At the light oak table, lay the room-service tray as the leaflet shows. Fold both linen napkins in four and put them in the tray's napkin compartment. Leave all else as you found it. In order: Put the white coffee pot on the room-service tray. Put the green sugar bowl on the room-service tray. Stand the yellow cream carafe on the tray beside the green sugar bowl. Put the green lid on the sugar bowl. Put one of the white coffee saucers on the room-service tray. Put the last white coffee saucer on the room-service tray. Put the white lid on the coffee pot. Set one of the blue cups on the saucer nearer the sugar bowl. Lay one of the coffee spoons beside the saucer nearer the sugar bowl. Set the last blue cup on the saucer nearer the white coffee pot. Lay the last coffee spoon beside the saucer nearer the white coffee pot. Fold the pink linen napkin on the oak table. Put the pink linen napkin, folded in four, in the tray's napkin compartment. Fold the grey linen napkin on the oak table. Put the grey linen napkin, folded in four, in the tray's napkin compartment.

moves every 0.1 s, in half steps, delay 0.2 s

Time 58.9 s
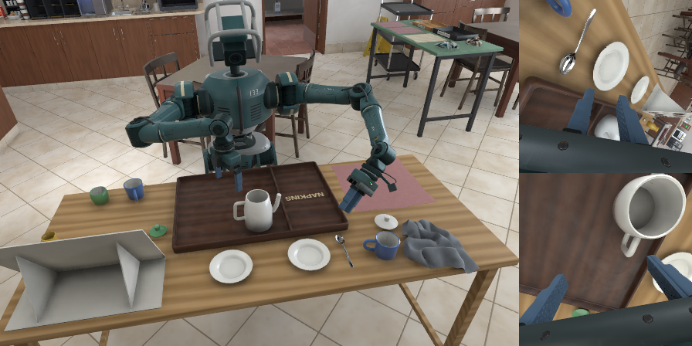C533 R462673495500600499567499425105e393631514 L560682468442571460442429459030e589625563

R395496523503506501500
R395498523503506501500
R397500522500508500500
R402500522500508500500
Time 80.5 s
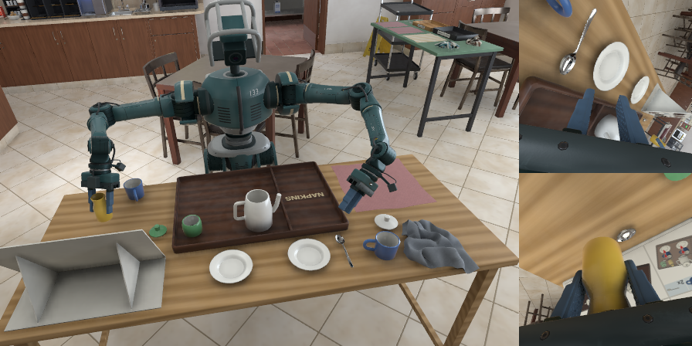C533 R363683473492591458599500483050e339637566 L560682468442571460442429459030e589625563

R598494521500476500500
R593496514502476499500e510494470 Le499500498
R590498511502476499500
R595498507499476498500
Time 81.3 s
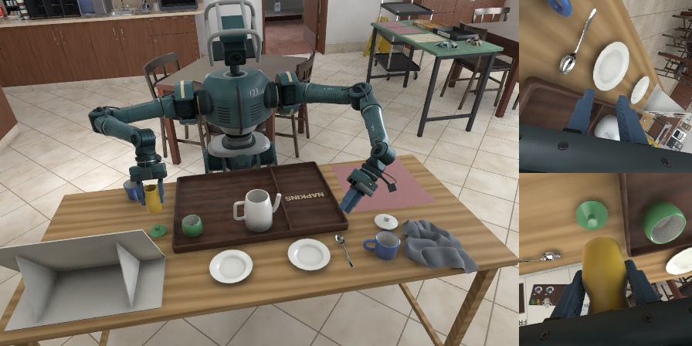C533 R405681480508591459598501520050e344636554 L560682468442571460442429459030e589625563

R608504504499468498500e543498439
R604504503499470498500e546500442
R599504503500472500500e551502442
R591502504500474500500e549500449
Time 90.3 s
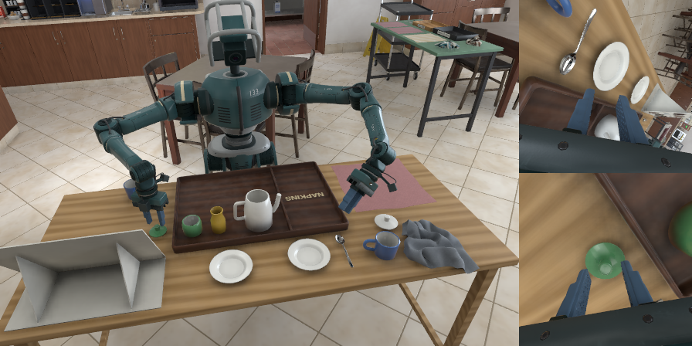C533 R399706482500600500597500474041e352642541 L560682468442571460442429459030e589625563

R500510500
hold
hold
R500500500500500500497
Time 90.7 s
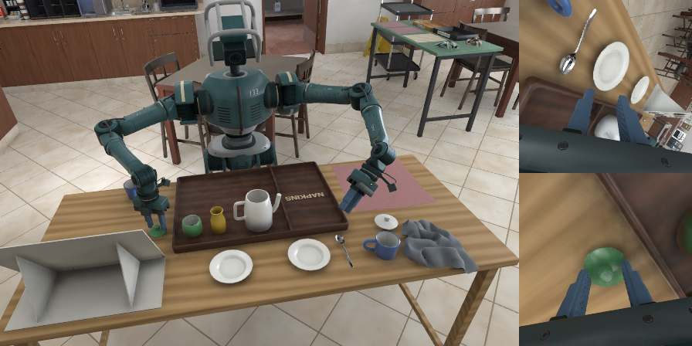C533 R399710483499600500597501475041e353643541 L560682468442571460442429459030e589625563

hold
R500500500500500500497
hold
R500500500500500500497
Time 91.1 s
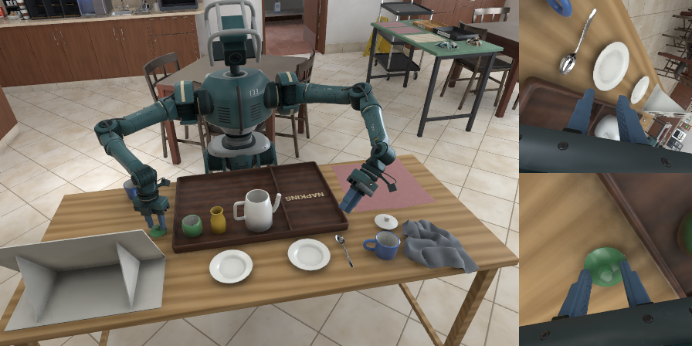C533 R399710483499600500597501475035e353643541 L560682468442571460442429459030e589625563

hold
R500500500500500500497
hold
R500498500500500500497
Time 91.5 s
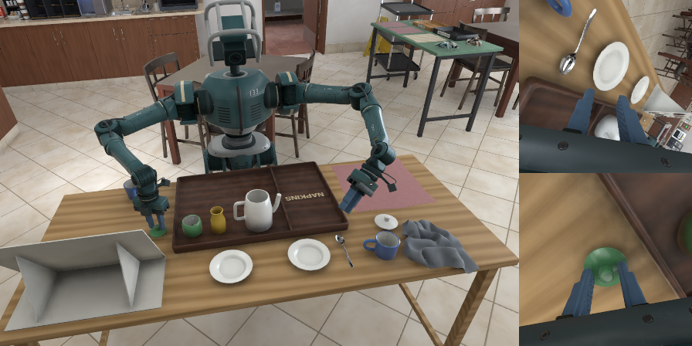C533 R399710483499600500597501475029e353643541 L560682468442571460442429459030e589625563

hold
R500500500500500500497
hold
R500500500500500500497
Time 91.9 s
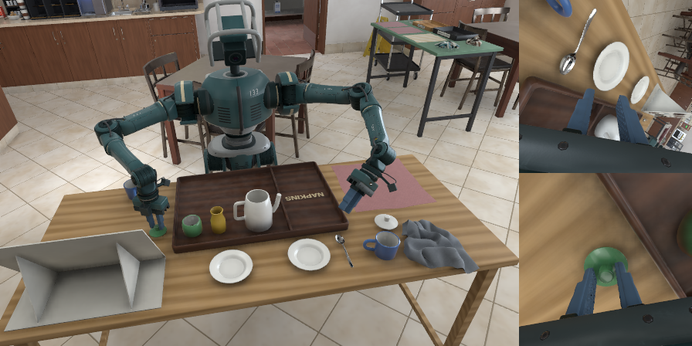C533 R399710483499600500597501475023e353643541 L560682468442571460442429459030e589625563

hold
R500500500500500500497
hold
R500500500500500500497
hold
R500500500500500500497
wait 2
R500486500
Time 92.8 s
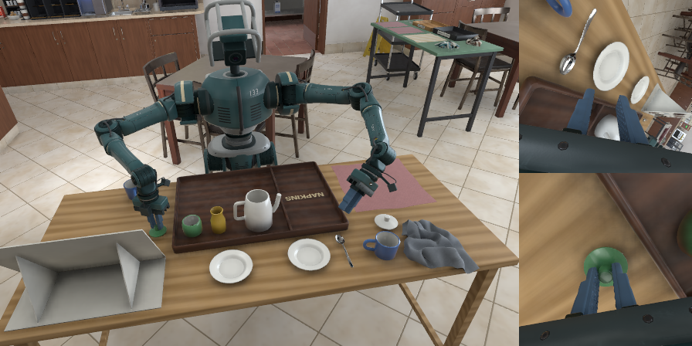C533 R399710483499600500597501475018e353643541 L560682468442571460442429459030e589625563

R500470500
R502454499
R504448500499502498500
R504448500e499476498
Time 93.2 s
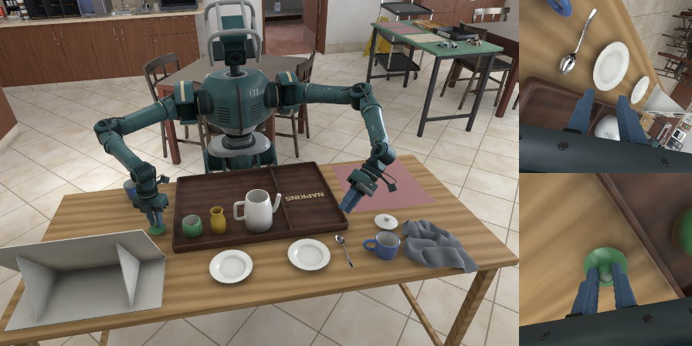C533 R399706482499600500597500474018e352642541 L560682468442571460442429459030e589625563

R506452500e501478497
R515456499
R527464498
R549470494
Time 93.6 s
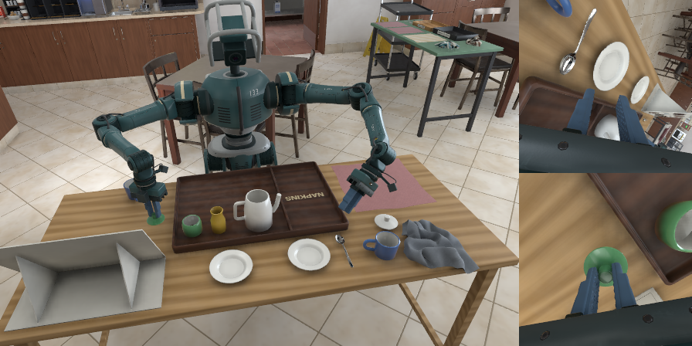C533 R401695482500600500596500473018e352638541 L560682468442571460442429459030e589625563

R566476494
R569484495502500499500
R565492497
R561498496
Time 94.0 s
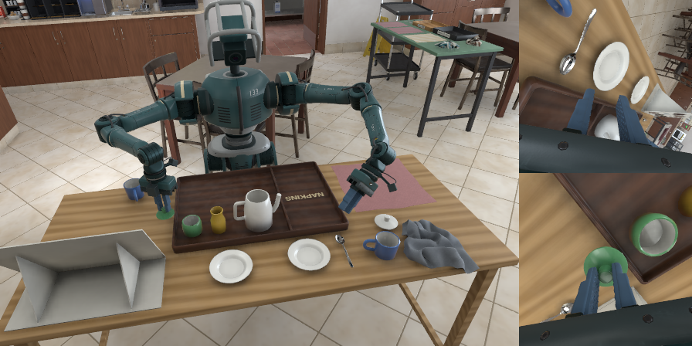C533 R412689481500600500596500474018e357637535 L560682468442571460442429459030e589625563

R556502496
R550504496
R544504496
R533504498
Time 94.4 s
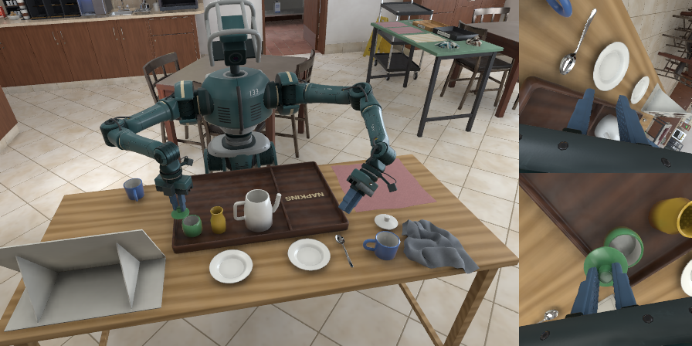C533 R425688480500600500596500474018e365637528 L560682468442571460442429459030e589625563

R525504499
R513504499
hold
hold
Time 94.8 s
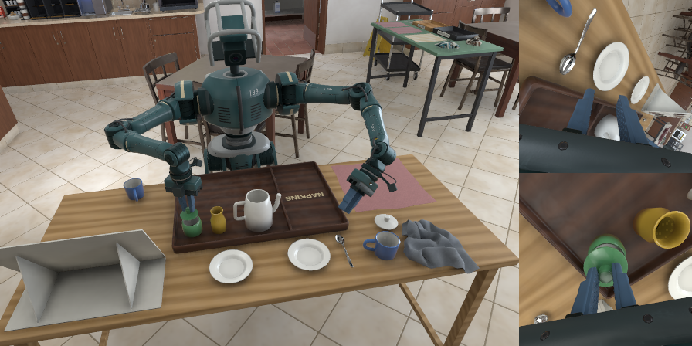C533 R431689480500600500596500474018e370637524 L560682468442571460442429459030e589625563

hold
R500502500
R502506499
R501510497
R499512498
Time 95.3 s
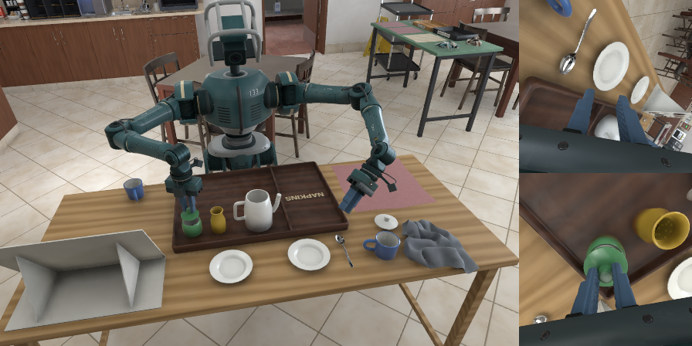C533 R431690480500600500596500474018e370638524 L560682468442571460442429459030e589625563

R500512500
R500510500
R500508500
R500506500
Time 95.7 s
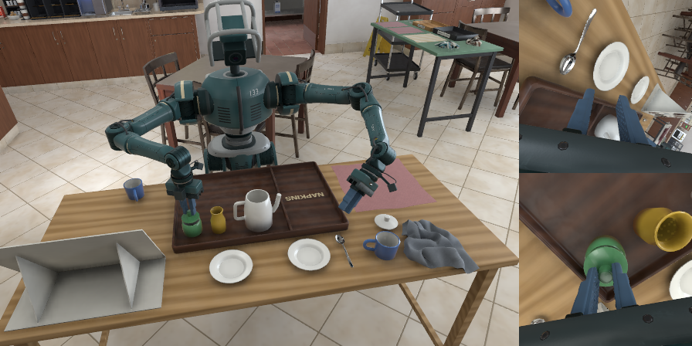C533 R431692480500600500596500474018e370639524 L560682468442571460442429459030e589625563

R500506500
R500506500
R500504500
R500504500
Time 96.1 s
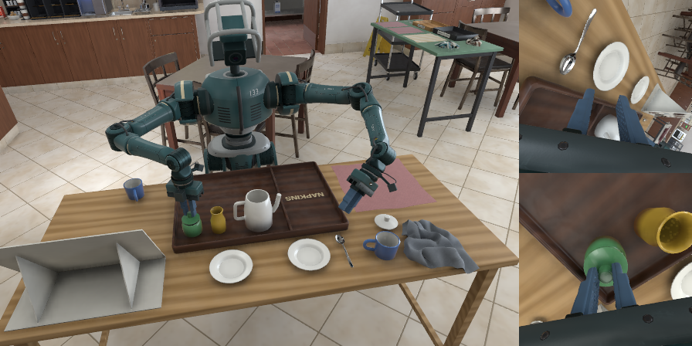C533 R431694480500600500596500474018e370639524 L560682468442571460442429459030e589625563

R500504500
R500504500
R500504500
R500506500
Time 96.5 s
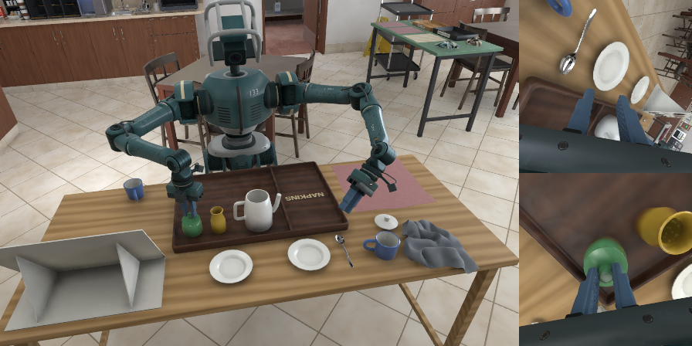C533 R431695480500600500596500474018e370640524 L560682468442571460442429459030e589625563

hold
R500504500
R500504500
R500506500
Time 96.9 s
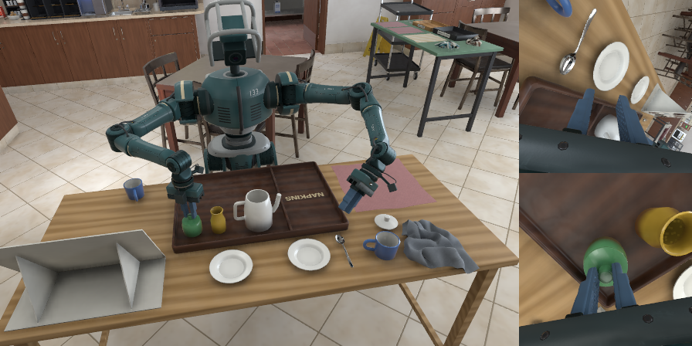C533 R431696480500600500596500474018e370640524 L560682468442571460442429459030e589625563

R500500500
hold
hold
hold
hold
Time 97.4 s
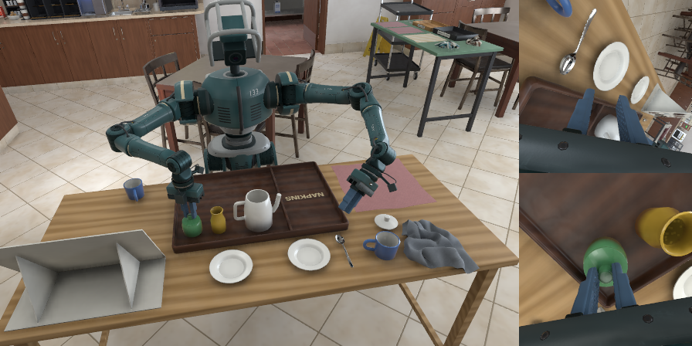C533 R432696480500600500596500474018e370640524 L560682468442571460442429459030e589625563

hold
R500500500500500500518
hold
hold
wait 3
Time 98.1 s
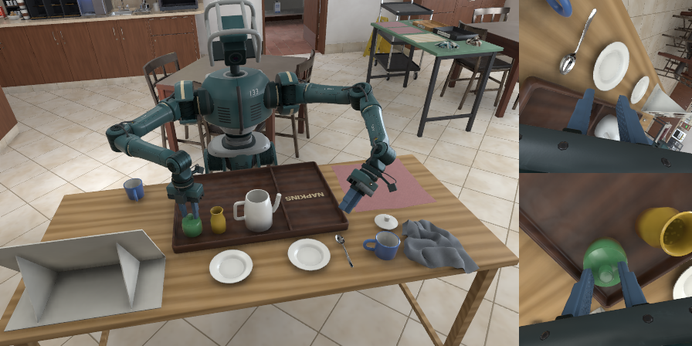C533 R432696480500600500596500474036e370640524 L560682468442571460442429459030e589625563

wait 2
R500486500
R498470501
R498458501
R498454501500500500503
